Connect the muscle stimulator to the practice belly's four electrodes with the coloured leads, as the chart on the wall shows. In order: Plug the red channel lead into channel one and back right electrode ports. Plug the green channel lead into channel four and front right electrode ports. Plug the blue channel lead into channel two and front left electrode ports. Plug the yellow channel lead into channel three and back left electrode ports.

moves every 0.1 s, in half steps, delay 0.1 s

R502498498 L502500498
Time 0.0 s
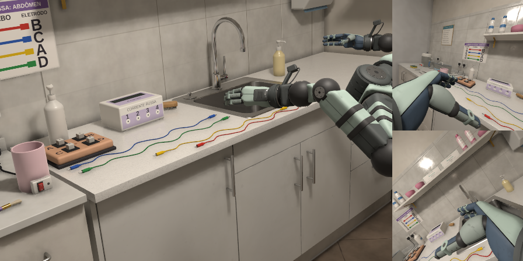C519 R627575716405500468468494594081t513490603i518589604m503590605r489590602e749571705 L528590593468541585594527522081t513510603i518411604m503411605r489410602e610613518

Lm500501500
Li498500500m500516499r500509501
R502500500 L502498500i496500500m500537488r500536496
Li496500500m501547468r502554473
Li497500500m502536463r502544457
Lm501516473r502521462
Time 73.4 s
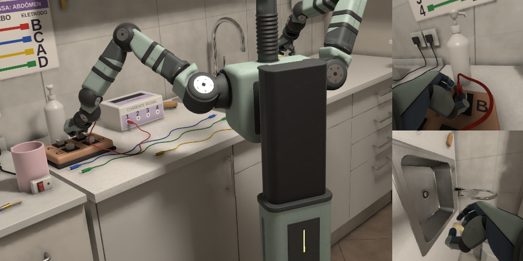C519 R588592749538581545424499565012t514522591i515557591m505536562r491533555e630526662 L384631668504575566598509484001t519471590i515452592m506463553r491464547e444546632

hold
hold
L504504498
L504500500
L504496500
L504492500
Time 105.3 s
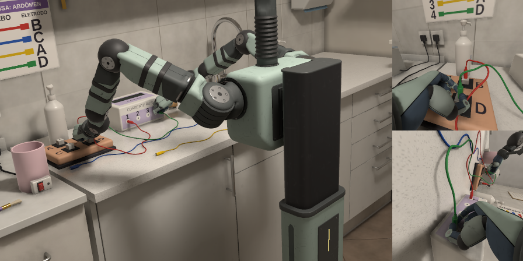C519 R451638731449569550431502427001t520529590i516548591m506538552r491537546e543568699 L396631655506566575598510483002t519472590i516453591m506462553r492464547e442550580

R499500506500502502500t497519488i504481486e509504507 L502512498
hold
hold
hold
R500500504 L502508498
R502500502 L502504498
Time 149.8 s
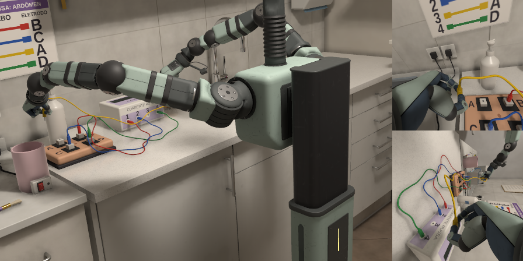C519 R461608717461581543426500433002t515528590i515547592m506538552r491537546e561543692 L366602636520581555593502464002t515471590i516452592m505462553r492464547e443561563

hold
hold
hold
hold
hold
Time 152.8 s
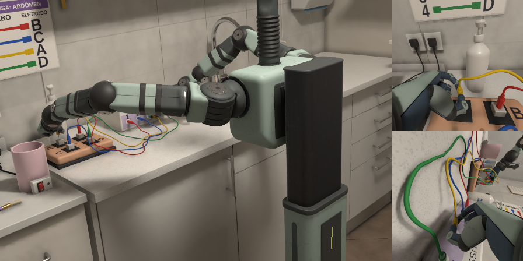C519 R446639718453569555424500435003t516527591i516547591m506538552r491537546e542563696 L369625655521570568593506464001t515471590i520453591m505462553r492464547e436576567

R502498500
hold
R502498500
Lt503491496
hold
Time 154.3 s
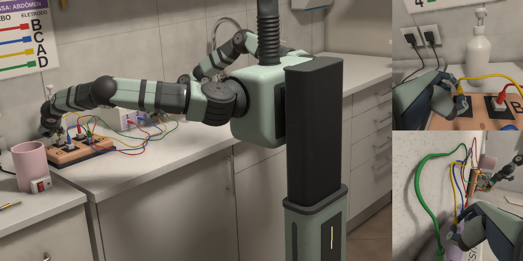C519 R445639719445568548435501424003t516527591i516547591m506538552r491537546e542566698 L370627654525576560593498464001t516471590i520453591m505462553r492464547e436573572

R497496504 L504508498
R495498507t499512494i502489493 L502508500t503491496
R495498507t500514493i503487492 L502506500
Rt500516491i503485490 Lt503488494i499512492
Rt500518490i503484489 Lt502486493i499513491
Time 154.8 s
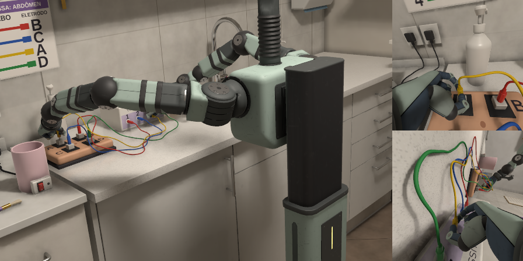C519 R444638720445569548435501424003t517527591i516547591m506538552r491537546e542568697 L370628654525576560593498464002t517471590i520453591m505462553r492464547e436574572

Rt500520488i504482487 L502504500t502484492i500515490
Rt501521487i505482486 Lt502482490
Lt502480488i504516489
Lt502479487i504517487
L506504499
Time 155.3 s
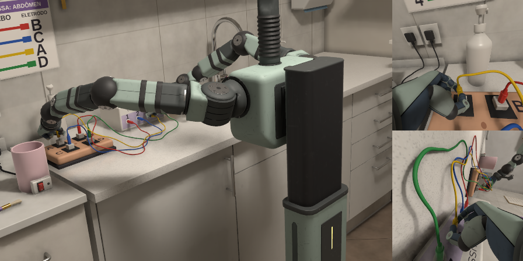C519 R443638720445568548435501424002t517527591i516547591m506538552r491537546e541568697 L369628654525576560593498464002t518471591i516452591m505462553r492464547e436574572

L506506499
L506508499
L504510500
hold
hold
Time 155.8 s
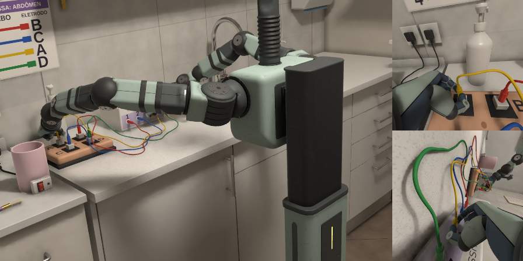C519 R443638720445568548435501424002t517527591i516547591m506538552r491537546e541568697 L369629654525576560593498464002t519471591i515452591m505462553r492464547e436574572

hold
R497500504500504500500 L506510499500500504500t500480487
R493500509498506500500 L508514499503498510500
R492498513495508507500 L510518497503492512500
R490500517491508511500 L508522499503486508500
R490500519488506516500 L506524499500482504500
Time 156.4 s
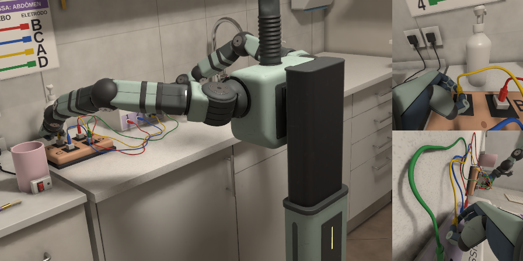C519 R443638720446569548432499426002t517528591i516547591m506538552r491537546e541569697 L370629654519575563594505467002t518471591i515452591m505462553r492464547e436575570

R490498519490502513500t499520487i504482486 L506524499498484500500
R490500519502502500500 L504526500496502498500
R490502513516502482500 L502526500496524498500
R491500509525502475500 L500524498498536498500
R491500511523500477500 L500522500498534498500
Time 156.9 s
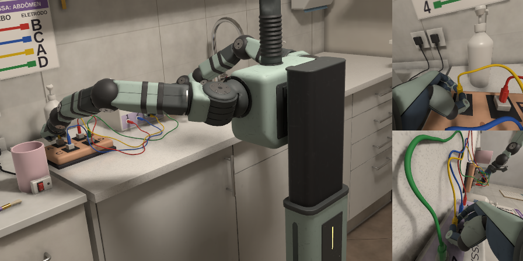C519 R442638722446569548431496428002t518528590i516547591m506538552r491537546e540571698 L370630654515575564595508469001t519471590i515452591m505462553r492464547e436575569

R492500513507500495500 L504518500498508498500
R494500515491502511500e512524519 L506514499498484498500
R497498512488502514500t500521487i504482488 L506512499498482498500
R499498510 L504508500t498481489i504519487
R499498508 L504508500
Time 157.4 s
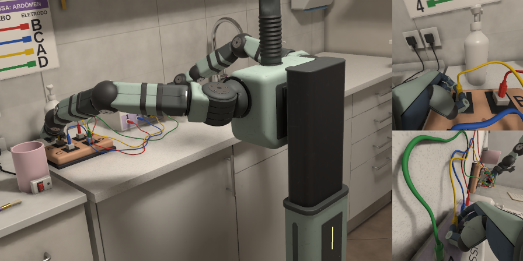C519 R442638722448569550431501428003t518527590i516546591m506538552r491537546e540570697 L370631654519575563593507464001t519470590i515451591m505462553r492464547e436576570

hold
hold
R501498506 L504506500
R502500504 L504502500
R506500499 L504498500
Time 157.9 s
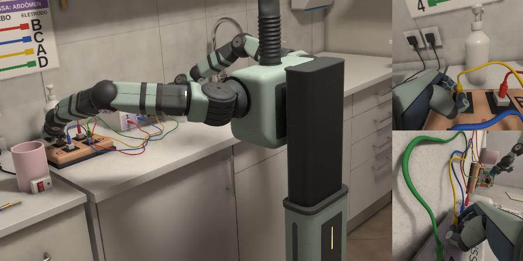C519 R442638722448569550431501427003t518527591i516546591m506538552r491537546e540570697 L370631654518576563593507465001t519470590i516451591m505462553r492464547e436576569

R508500497 L504496500
Rt500520488i504483488 L504494500t497481487i504519485
Rt499516490i503486490 L504496500
R504500502t500518489i504484488 L504500500t497483489i504518487
R500500504t500520487i504482486 L504506500t496487492i503514490m500500499r500500499
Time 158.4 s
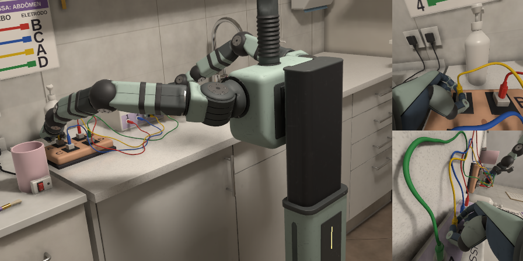C519 R442638721448569550431501428002t517527591i516546592m506538552r491537546e541568697 L370631654519576562593506464001t518470591i516452592m505462553r492464547e436575569

R497498506t501521486i505481485 L504510500t495492495i502511493
R495498511 L504516500t496490494i503512492
Lt497488493i502514491
Lt500485491i502515490
Lt501483490i504517488m500500501r500500501
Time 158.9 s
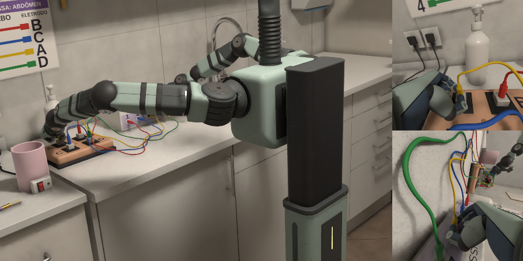C519 R442638722448569550431501427002t517527591i516546591m506538552r491537546e540570697 L370631654518575563593507465002t515471590i516451591m505462552r492464546e436576569

Lt501481489i504518487
Rt500516491i503485490 Lt501485491i503515490
R499500506t500506497i501494497 L504510500t500495497i501506497m500500499r500500499
R500500504t500499500i500500501 L504506500t500501500i499500500m500500499r500500499
R502500504i500501500 Li500499500
Rt500499500 Lt500501500
Rt500499500i500501499 Lt500502500i500498500
R504494500t500497500i499503500 L506498497t499504500i499496500
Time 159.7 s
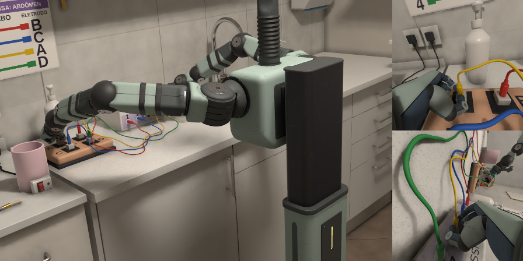C519 R442639722448569550431501428004t518526591i516548592m506538552r491537546e540569697 L370632654519576563593506464003t515472590i516451591m505462552r492464546e436576569

R504478498t499493500i499509499m500499503r500499502 L500498486t499509502i499492500m500501503r500501503
R505458495t497492501i498512500m500499505r500499504 L493496473t498512501i498490500m500502506r500502505
R509436491t497491500i499512500r500499504 L487486457t498515500i499489500m500501507r500502506
R514418486t497491500i499510500m499500505r500499504 L486472449t499509499i499491500m500501506r500502505
R524404483498500500500t498495499m499500505r500499504 L483454446t500503500m500500505r500501504
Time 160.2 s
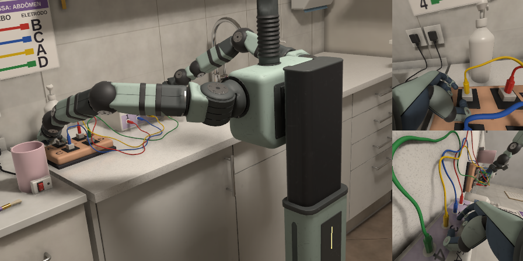C519 R442632722448569551431501428018t515517591i514559591m506537556r491536550e542563696 L368631649519576562593506464020t513484591i514440591m505464557r492466550e436576566

R536402482496500498500r500499504 L484438448r500500503
R558410481495500495500t499500500m500499503r500499503e556430493 L480428448496500500500
R578426480493500493500r500499502e568432494 L476430449492500501500
R590436481491500491500e576436493 L468432450490500503500r500500501
R594444480491500491500 L464434450488500503500
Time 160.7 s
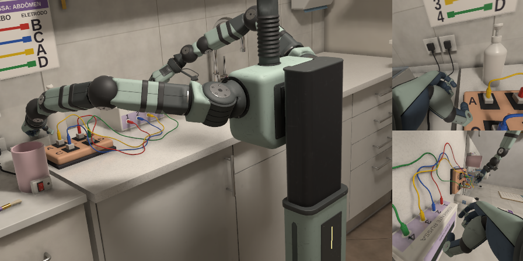C519 R454609717450572549431501428026t513513591i514565591m505536562r491534555e555544694 L362617635519577561593506464025t513487591i513434591m505464562r492466555e438570560

R590448481491500491500 L464440454484500504500
R584452482491500491500 L467448460484500504500
R565464486 L476462471488500503500
R547474490496498497500 L485474480492500503500
R524488495 L495486491
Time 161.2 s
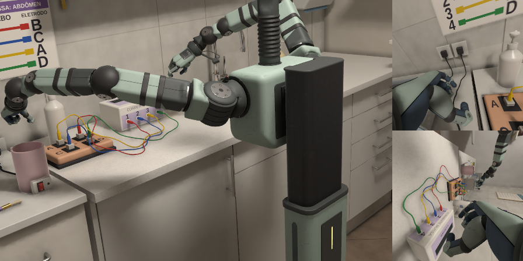C519 R475596712455578543431500428025t513513591i514565591m505536562r491534555e575531690 L353603624516584552593504464025t513487591i513434591m505464562r492466556e438565568

hold
hold
L504498500
R504498500
hold
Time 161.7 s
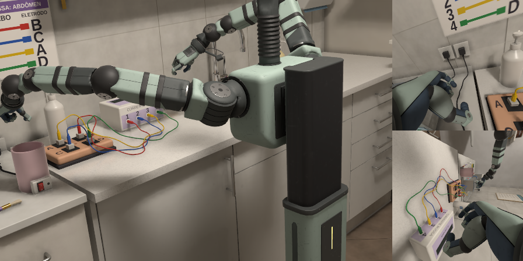C519 R478595712456579542431500427025t513513591i514565591m505536562r491534555e577530689 L351602623516585550593504464025t513487591i513434591m505464562r492466556e438566570

hold
hold
L506500499
hold
hold
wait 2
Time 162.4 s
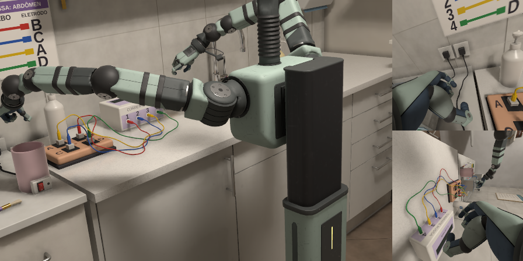C519 R478595712456579542431500427025t513513591i514565591m505536562r491534555e577530689 L351602623516585550593504464025t513487591i513434591m505464562r492466556e438566570

hold
hold
hold
hold
hold
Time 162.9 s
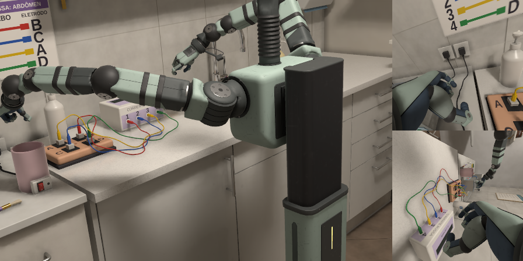C519 R478595712456579542431500427025t513513591i514565591m505536562r491534555e577530690 L351602623516585550593504464025t513487591i513434591m505464562r492466556e438566570

done
